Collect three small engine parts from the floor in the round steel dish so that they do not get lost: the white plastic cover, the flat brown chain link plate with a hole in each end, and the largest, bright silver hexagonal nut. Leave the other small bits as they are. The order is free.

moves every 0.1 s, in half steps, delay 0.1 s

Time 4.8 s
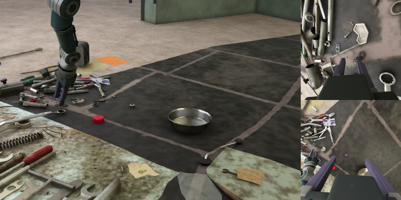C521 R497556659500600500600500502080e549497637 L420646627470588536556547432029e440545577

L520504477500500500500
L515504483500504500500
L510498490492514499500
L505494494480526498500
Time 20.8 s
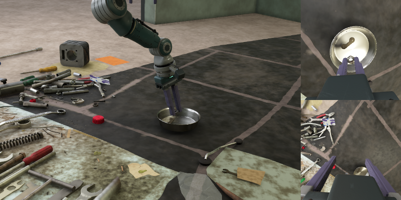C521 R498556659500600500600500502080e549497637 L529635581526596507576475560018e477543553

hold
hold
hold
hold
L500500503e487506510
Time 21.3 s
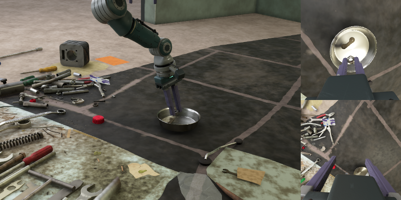C521 R498556659500600500600500502080e549497637 L529635581526596507576476560018e477543553

Le479512519
Le476514524
Le477514523
L499516498e490510526
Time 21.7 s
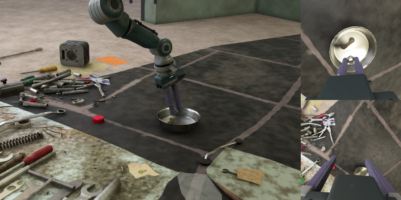C521 R497556659500600500600500502080e549497637 L529635581526596507577476560018e473545557

L500538500e510508533
L503546500e523504536
L501540502e523504533
L500526500e517502522
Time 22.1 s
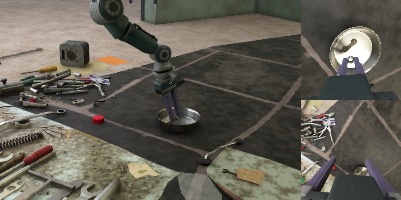C521 R498556659500600500600500502080e549497637 L530642581526596507576476560018e476546564

L500512500e507500509
Le501500502
hold
hold
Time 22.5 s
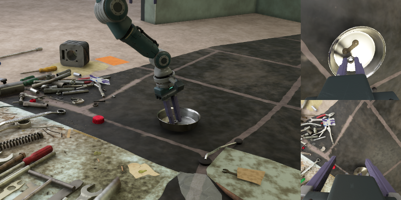C521 R497556659500600500600500502080e549497637 L529644581526596507576476560018e477547565

L500500500500500500510
L500500500500500500509
hold
hold
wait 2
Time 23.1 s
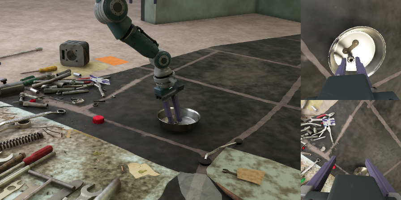C521 R498556659500600500600500502080e549497637 L529644581526596507576476560027e477547565

hold
hold
L497472502502498503536
L492446506502498506500
L468438517501500507500
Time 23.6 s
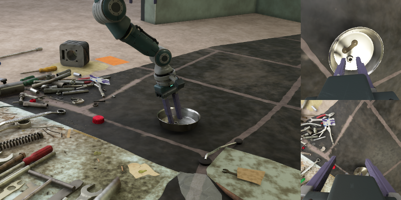C521 R498556659500600500600500502080e549497637 L529639582524597508576476560027e474546561

L440448531502500509500
L417468546503498510500e433504499
L406488555503498510500
L403498560503500510500
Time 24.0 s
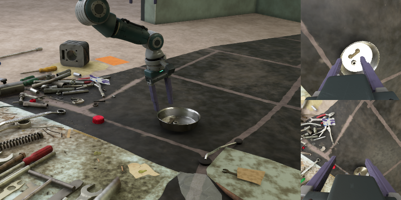C521 R497556659500600500600500502080e549497637 L514632589518598509577481560059e461547560

L401500559503500510500
L403500558503498510500
L403502555503498510500
L403500555503498510500
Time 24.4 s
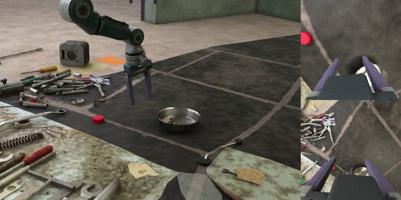C521 R498556659500600500600500502080e549497637 L494632601511599511578485560063e449546564

L403500558501500512500
L403500558500500510500e450488536
L403500558502498509500e451486535
L400500557503498510500e456484531
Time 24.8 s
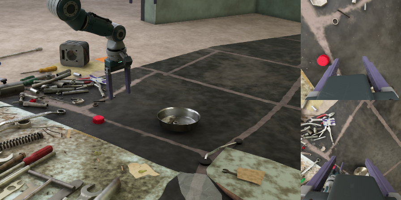C521 R498556659500600500600500502080e549497637 L474632613504599512579490561063e439544570

L403500555503498510500e463486531
L404500556503500510500
L406502555503500510500
L404508556503498510500
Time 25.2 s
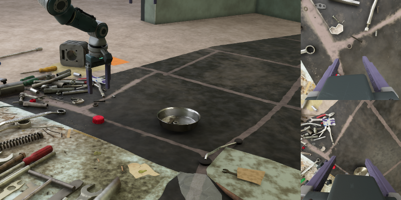C521 R498556659500600500600500502080e549497637 L454632624497599514579494561063e432541577

L409518553502498509500
L426534542502500509500
L448550530502500509500
L471554518501500507500
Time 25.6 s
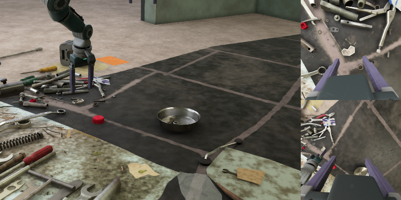C521 R497556659500600500600500502080e549497637 L438638633491598515579498562063e434541585

L486546508501500504500
L494526502
hold
hold
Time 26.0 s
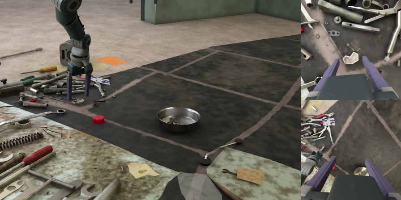C521 R498556659500600500600500502080e549497637 L437644634489598515579499562063e439543589

hold
hold
L502512499
L502524496497502500500
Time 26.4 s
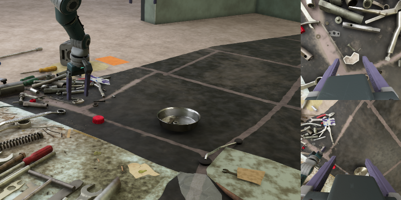C521 R497556659500600500600500502080e549497637 L436645634489598515579499562063e440543590

L502524496
L502516499
L500508497500502500500
hold
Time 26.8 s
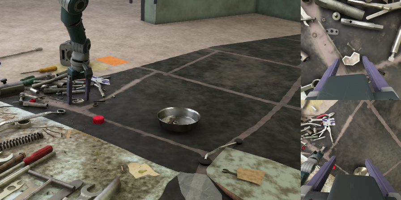C521 R498556659500600500600500502080e549497637 L437649634489598514580500561063e444544594

hold
hold
hold
L501500502500500500497
hold
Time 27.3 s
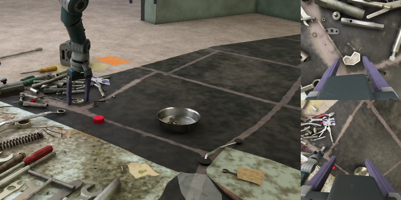C521 R498556659500600500600500502080e549497637 L437649633489598514580500560063e444544594

L500500500
hold
hold
L500500500500500500497
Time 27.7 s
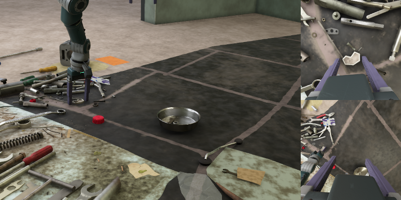C521 R498556659500600500600500502080e549497637 L437649633489598514580500560060e444544594

hold
L500500500500500500497
hold
L500500500500500500497
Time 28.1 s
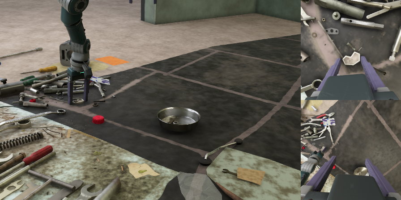C521 R498556659500600500600500502080e549497637 L437649633489598514580500560054e444544594

hold
L500500500500500500497
hold
L500500500500500500497
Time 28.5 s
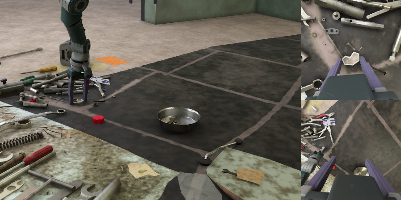C521 R498556659500600500600500502080e549497637 L437649633489598514580500560049e444544594

hold
L500500500500500500497
L500500500500500500497
L500500500500500500497
hold
L500500500500500500497
hold
L500498500
L504480499502508499500
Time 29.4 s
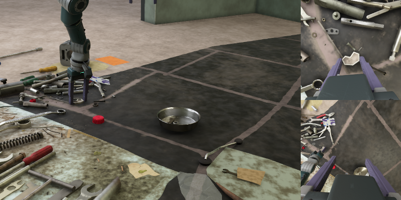C521 R498556659500600500600500502080e549497637 L437649633489598514580500560048e444544593

L506460498502518499500
L514444492503526498500
L526438485503532498500
L546440477503538498500
